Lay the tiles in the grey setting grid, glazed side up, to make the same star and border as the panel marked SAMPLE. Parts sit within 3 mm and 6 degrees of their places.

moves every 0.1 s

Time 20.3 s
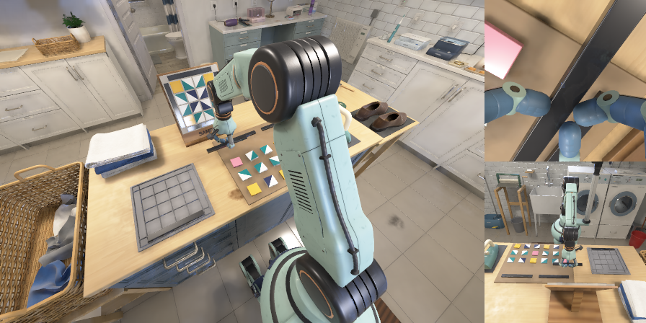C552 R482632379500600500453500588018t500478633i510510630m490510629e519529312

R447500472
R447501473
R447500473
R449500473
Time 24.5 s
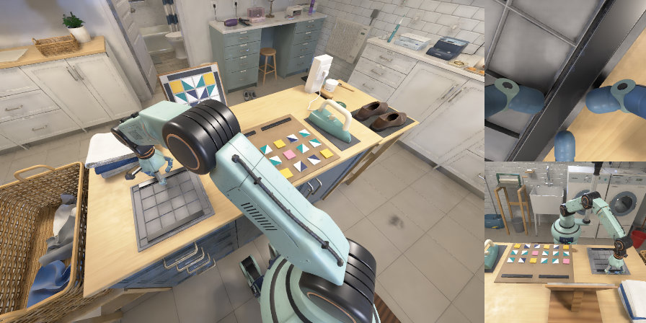C552 R417645346500600500453500588037t500473632i523513633m477513633e485548304

R500486501
R509478507
R523471517
R537473528
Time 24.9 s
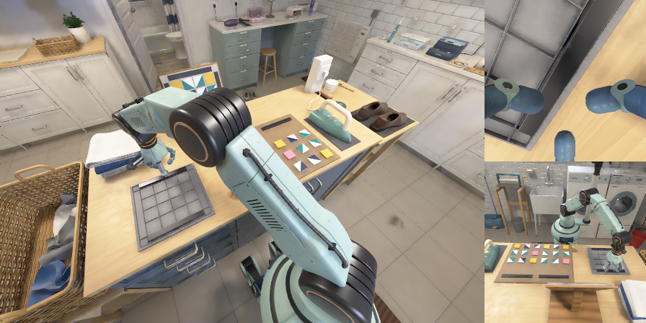C552 R424634351500600500453500588037t500473632i523513633m477513633e489543304

R546483536500500499500
R550492540
R552498541
R553500540
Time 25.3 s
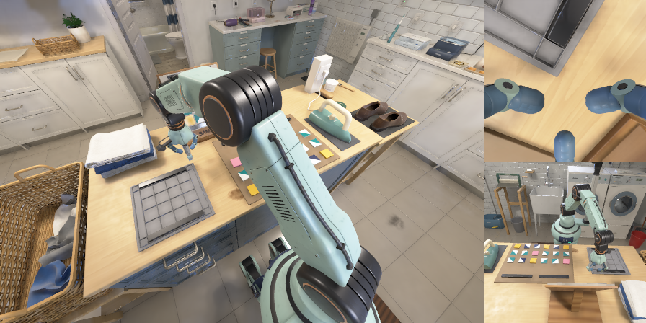C552 R446631368500600500453500588037t500473632i523513633m477513633e501537310

R552500540
R553500541
R552500540
R550503539
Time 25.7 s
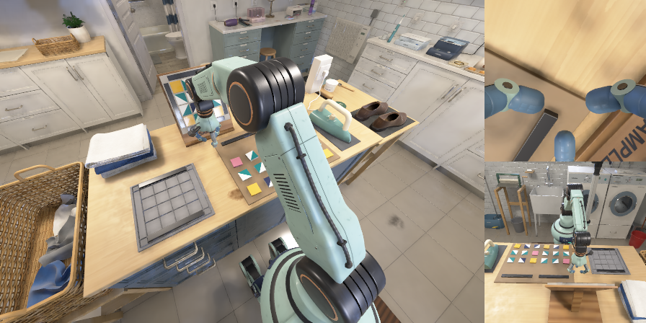C552 R467631384500600500453500588037t500473632i523513633m477513633e511537317

R547508537
R537511528
R522513517
R510511508
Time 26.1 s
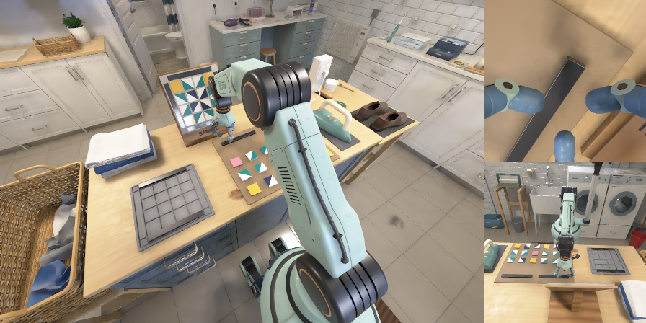C552 R483636397500600500453500588037t500473632i523513633m477513633e517541324

hold
R501501500
hold
hold
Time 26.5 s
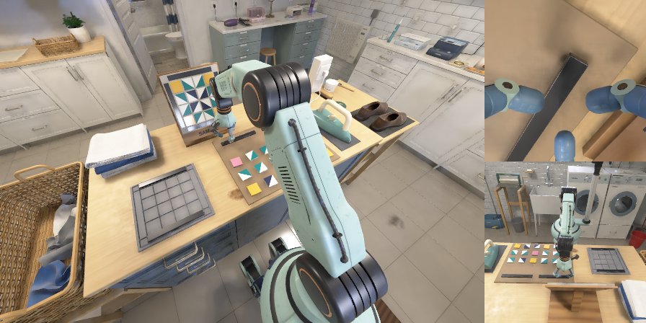C552 R484637397500600500453500588037t500473632i523513633m477513633e517541324

R514504508
R528508516
R530510516
R522509512
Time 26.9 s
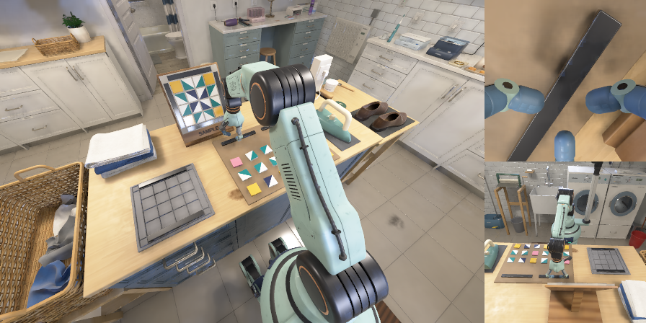C553 R494640402500600500453500588037t500473632i523513633m477513633e520543327

R514508508
R508508505
R504509503
R501509501
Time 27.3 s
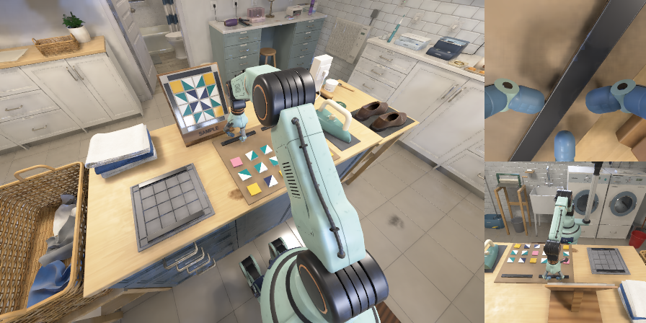C552 R497644405500600500453500588037t500473632i523513633m477513633e522546330

R500507500
R500505499
hold
hold
hold
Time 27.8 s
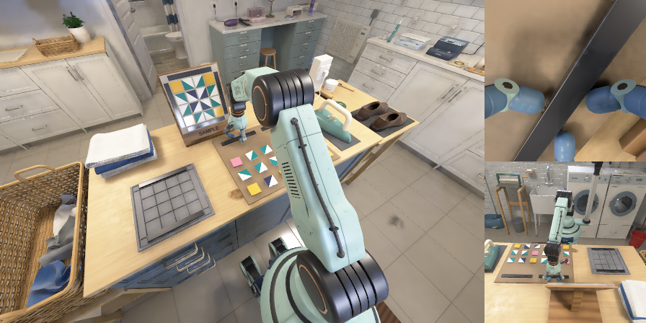C552 R497646404501600500453500588037t500473632i523513633m477513633e522546330

Rt500513500i490494500m511494500
Ri489494500
Rt500512500i489494500m511494500
Rt500499498i499498498m500498498
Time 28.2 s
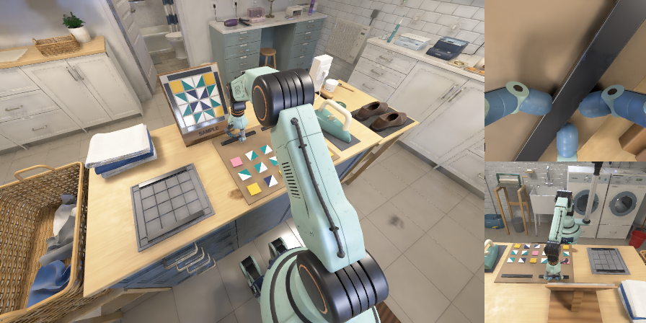C552 R497646404500600500453500588024t500480635i516511635m484511635e522546330

Rt500502495i498495494m502495494
Rt500505493i495493492m505493492
Rt500507495i495494495m505494495
Rt500509497i495494497m505494497
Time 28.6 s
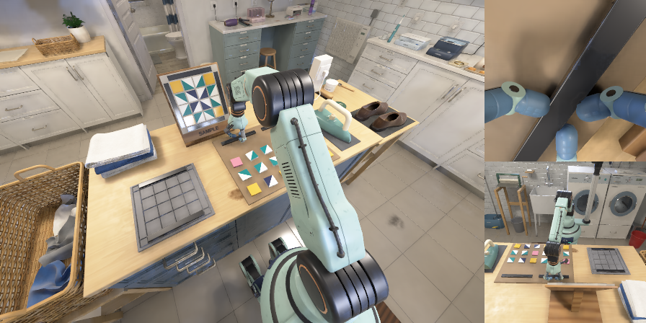C552 R497646404501600500453500588022t500478632i514510631m486510631e522546330

Rt500508497
Ri497494498
Ri497493497m503493497
R500495500
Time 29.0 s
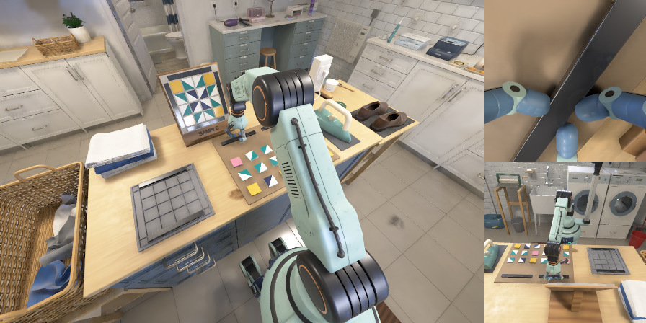C552 R497646404501600500453500588021t500478633i514510631m486510631e522546330

R499487500
R493478493500497500500
R482470480500491500500i499493497m502493497
R471471468500486500500
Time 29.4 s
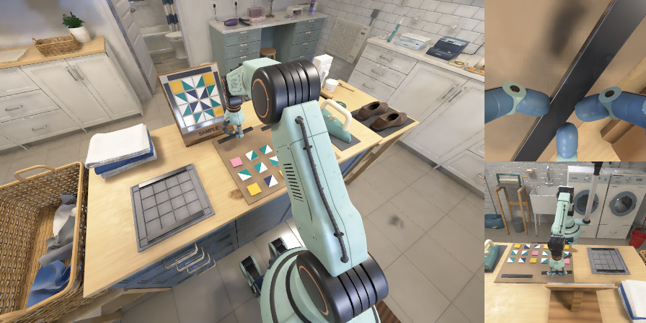C553 R493637400500600500447500585021t500478633i514510631m486510632e521541325

R462480459499482500500
R458489455499479500500i495495495m506495495
R456495453499478500500
R458499454499479500500
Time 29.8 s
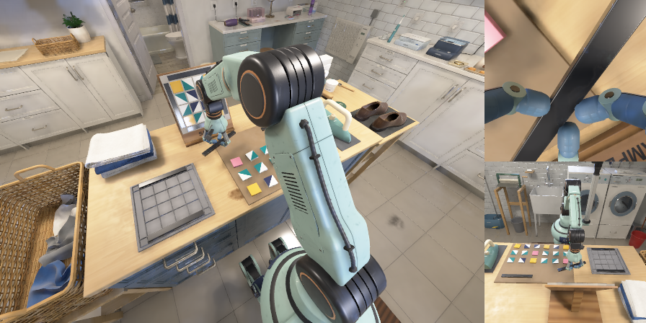C552 R473631379500600500422500562019t500478633i512510630m489510630e516532314

R456500453500479500500i496495497m503494497
R457499453500479500500
R457500453499479501500
R456500452499479501500
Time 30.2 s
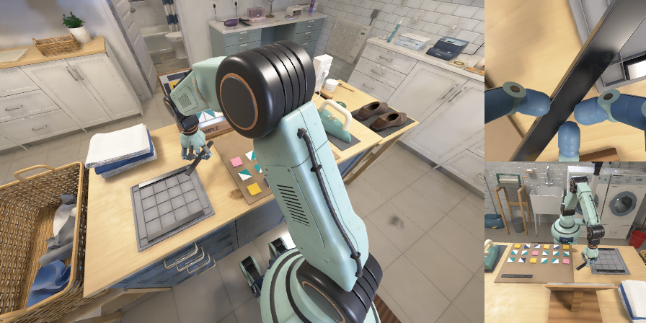C552 R454631358500600501406500534018t500478633i511510630m489510630e509528305

R457500453499479500500
R456500453499478500500
R458500454499479500500
R457500453499479500500
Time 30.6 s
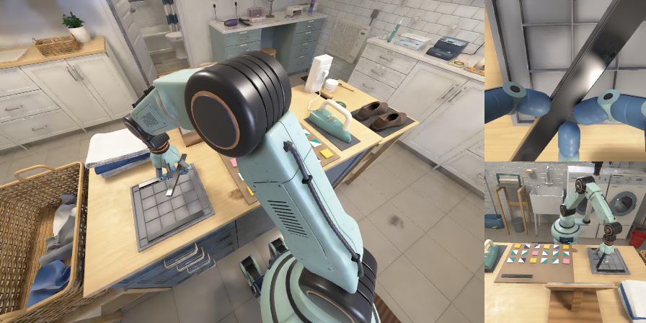C552 R435631337501600500400501502018t500478633i511510630m489510630e501529298

R457500454500479501500
R457501453500479501500
R457503453499479501500
R460508456499480500500
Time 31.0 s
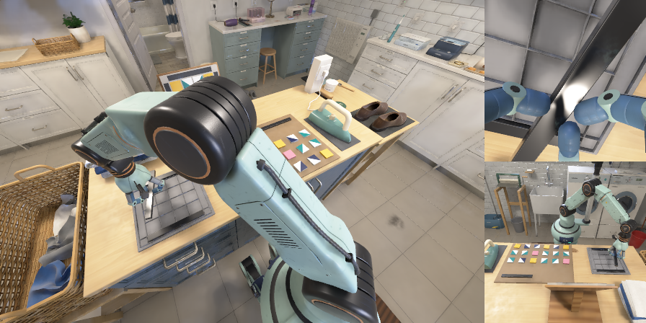C552 R416632317500600500405500469018t500478633i511510630m489510630e491533290

R463514460499482500500
R472517469500486501500
R484517482500492501500
R493512493
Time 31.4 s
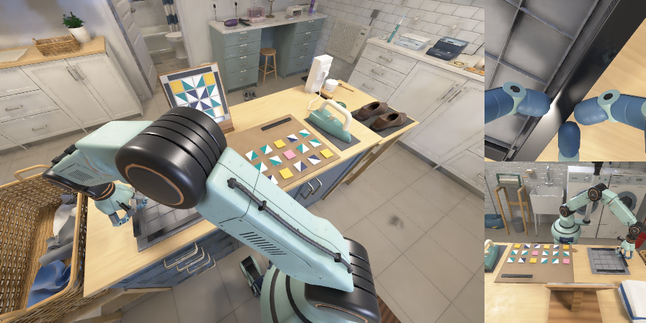C552 R405639305501600500412501453018t500478633i511510630m489510630e481540286

R498505498
R500501500
hold
hold
R501506501501499501500
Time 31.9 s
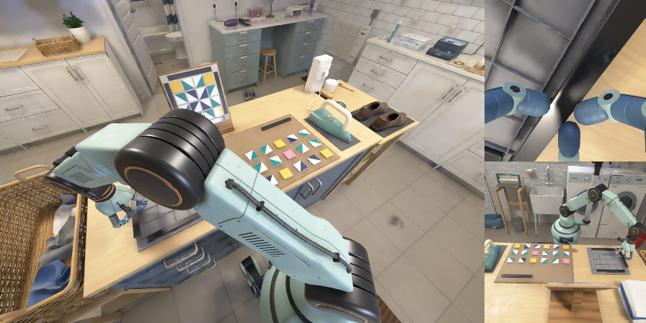C552 R405640305500600500412500453018t500478633i511510630m489510630e481541286

R502512502502498502500
R501511501502499501500m503495497
R501508500
R500505500
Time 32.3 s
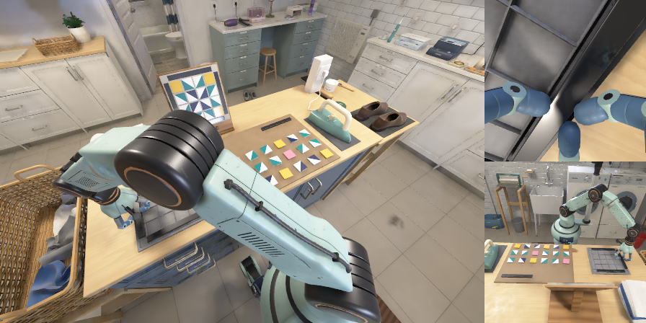C552 R405645306499600502412500452018t500478633i511510630m489510630e480541286

R500503500
hold
hold
R500501500500501500500
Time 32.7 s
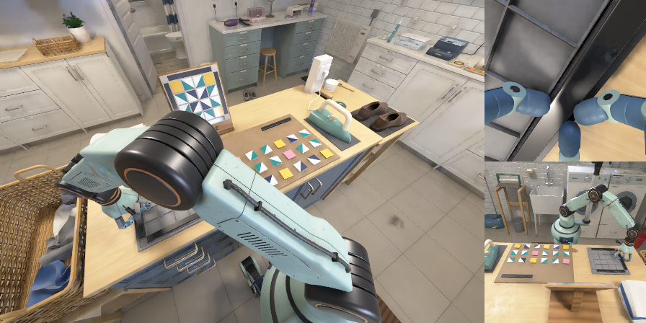C552 R405645306499600502412500452018t500478633i511510630m490510630e480541286

hold
hold
R500501499500501500500
hold
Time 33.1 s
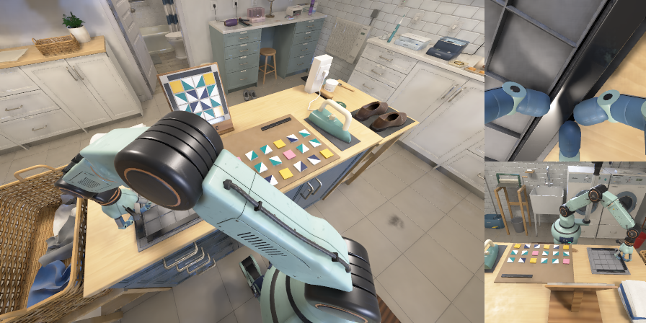C552 R405645306499600502412500453018t500478633i511510630m490510630e480542286

R499501499500501500500
hold
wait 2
Rt500504498i499497499m501497499
R500500499t500499500i499500500m501500500
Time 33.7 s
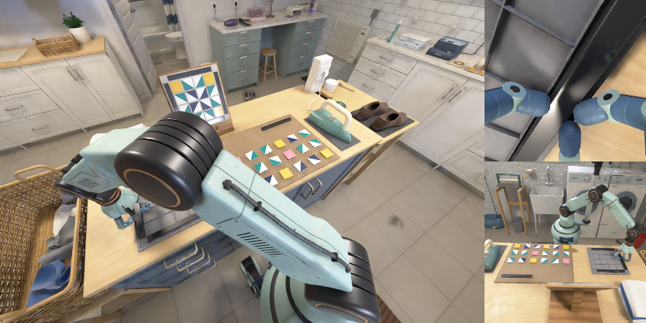C552 R405645306499600502411500454018t500478633i511510630m490510630e480542286

Rt500498500i502501500m498501500
Rt500496500i504502500m496502500
Rt500493501i510504501m491504501
Ri509503502m490503502
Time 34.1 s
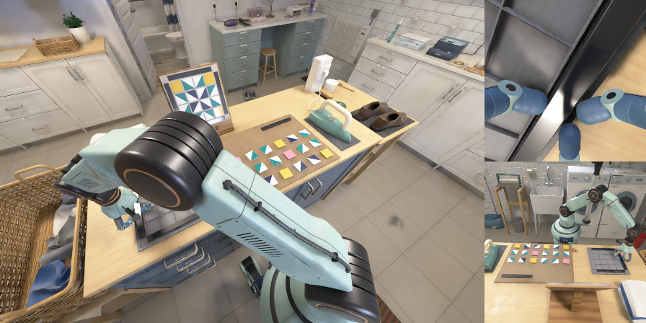C552 R405645305499600502411500454023t500475633i513511630m487511630e480542286

Rt500495501i508502502
Rm495500501
Rt500499500m497500501
Ri501500501
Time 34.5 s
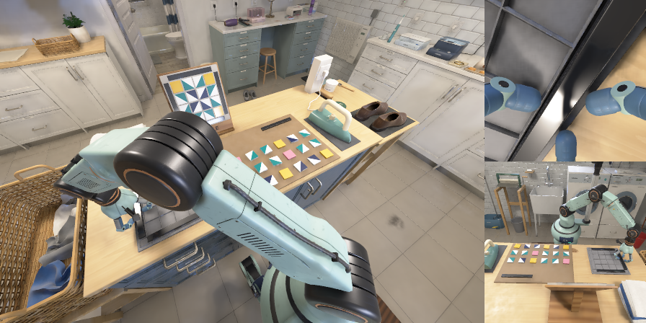C552 R405645305499600502411500454039t500470633i522514632m478513632e480542286

hold
Rt500501499
hold
Rt500502500
Rt500502500
hold
Rt500501500
R500499500
R500494500
R501487501
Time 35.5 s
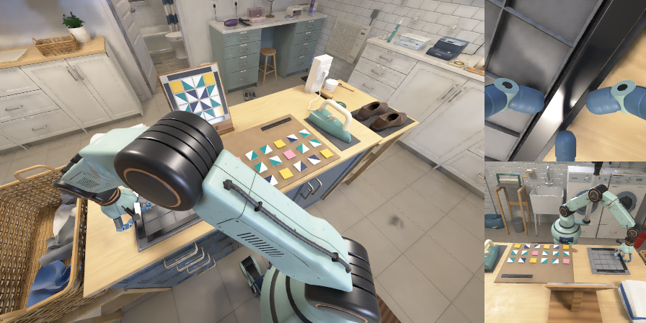C552 R405644305499600502411500454037t500473632i523514633m477514632e480541286

R508479507500503500500
R519471518500507500500
R531472530500510500500
R540482538499513499500
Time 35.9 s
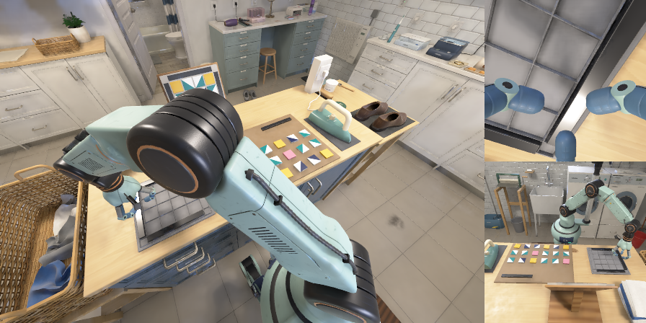C552 R413633313498600503407499462037t500473632i523514633m477514632e488533288

R545491542499516499500
R546497543500516499500
R546500542500516499500
R547500543500516499500
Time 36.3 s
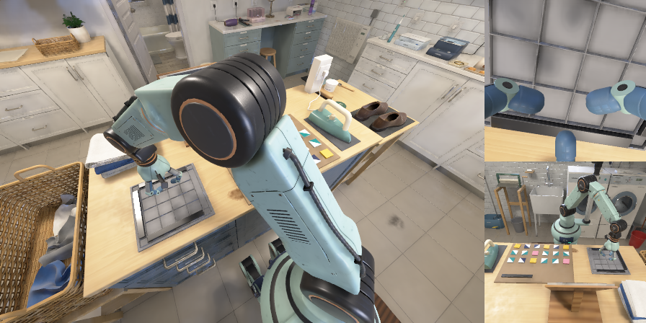C552 R433631331499600502401500486037t500473632i523514633m477513632e500527294

R546500543500516499500
R546500542500516500500
R546500542500516500500
R546500543500516499500
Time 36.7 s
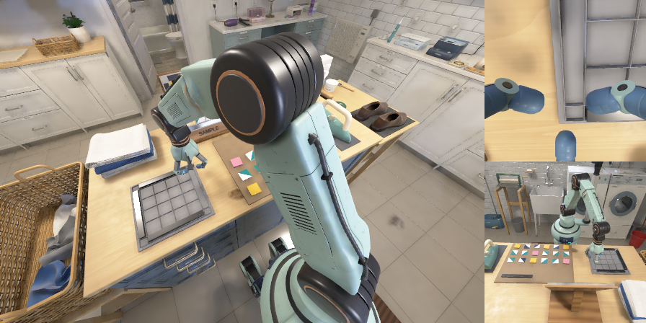C552 R451631348499600501400499507037t500473632i523514633m477513632e510524300

R546500544500516499500
R545500542500515499500
R546500543501515499500
R546500543501516499500
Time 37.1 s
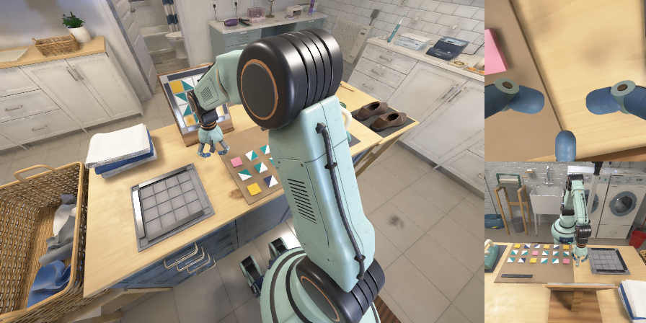C552 R475631369500600501406500534037t500473632i523514633m477513632e517525307

R546500543500516500500
R546501542500516500500
R546500542500516499500
R546500543500516499500
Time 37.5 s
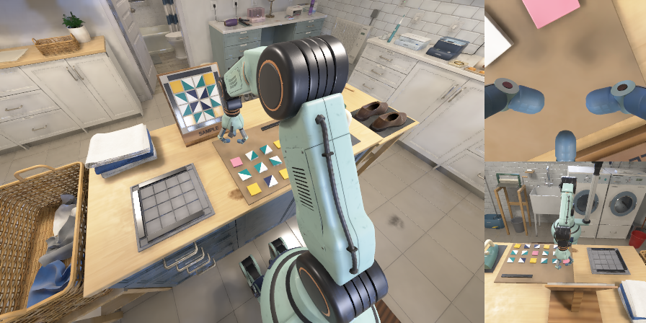C552 R495631388500600500417500556037t500473632i523514633m477513632e523530316

R546500543501516500500
R546501543501516500500
R546501543501516500500
R546501542500515500500
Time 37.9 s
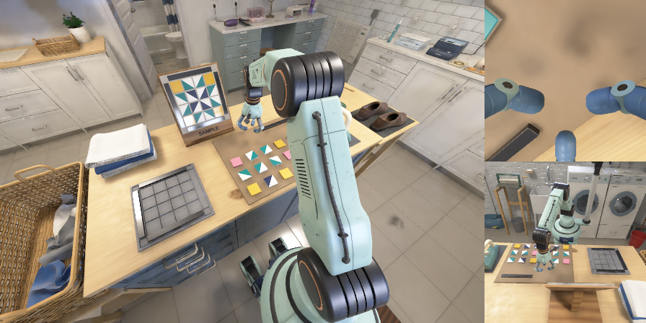C552 R516631407500600500433500575037t500473632i523514633m477513632e531539327

R545503540500515499500
R542508538501514499500
R532512530501511500500
R519514518501507500500
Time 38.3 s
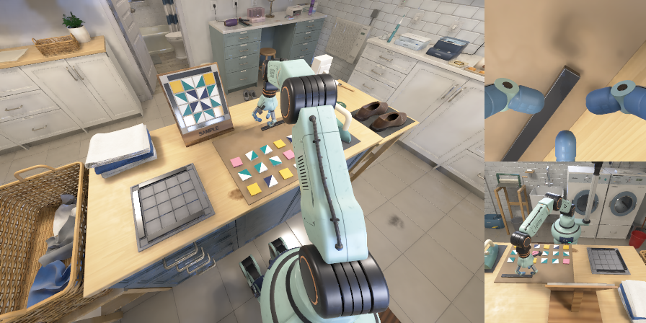C552 R534634423500600499450500587037t500473632i523514633m477513632e539553339

R508510508501503500500
hold
R501501500
R500501500
